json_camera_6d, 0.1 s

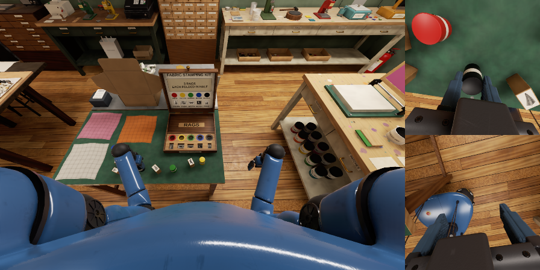R 331 194 804, 0 53 85, 100 0 0, 94. L -388 193 830, -1 53 85, 100 0 1, 35. Base. Head 0 58. Camera 1657, 0 -53 -85
{"right": {"position": [0.331, 0.194, 0.804], "rotation": [0.001, -0.849, 0.528, 1.000, 0.001, 0.000], "gripper": 0.094}, "left": {"position": [-0.388, 0.193, 0.830], "rotation": [-0.006, -0.847, 0.532, 1.000, -0.002, 0.008], "gripper": 0.035}, "base": [0.000, 0.000, 0.000], "head": [0.001, 1.012]}

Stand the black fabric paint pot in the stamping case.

{"right": {"position": [0.331, 0.194, 0.804], "rotation": [0.001, -0.849, 0.528, 1.000, 0.001, 0.000], "gripper": 0.094}, "left": {"position": [-0.388, 0.190, 0.825], "rotation": [-0.006, -0.847, 0.532, 1.000, -0.002, 0.008], "gripper": 0.031}, "base": [0.000, 0.000, 0.000], "head": [0.004, 1.012]}
